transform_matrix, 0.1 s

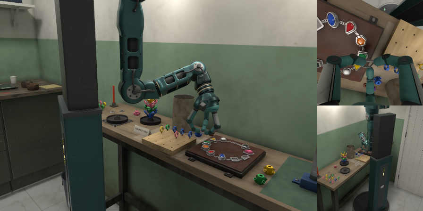R 315 -114 916, -11 -3 -99, -23 97 -1, 20, tips 0 -19 136, 16 9 136, -15 9 136. Base. Camera -209 -783 1254, 43 86 -27, 90 -44 3
matrix: -0.967 -0.230 -0.108 0.315 -0.228 0.973 -0.031 -0.114 0.112 -0.006 -0.994 0.916; gripper: 0.020; thumb: 0.000 -0.019 0.136; index: 0.016 0.009 0.136; middle: -0.015 0.009 0.136
base: 0.000 0.000 0.000

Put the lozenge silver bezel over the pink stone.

matrix: -0.997 -0.062 -0.044 0.356 -0.061 0.998 -0.016 -0.167 0.045 -0.014 -0.999 0.910; gripper: 0.005; thumb: 0.000 -0.017 0.135; index: 0.013 0.006 0.134; middle: -0.011 0.005 0.134
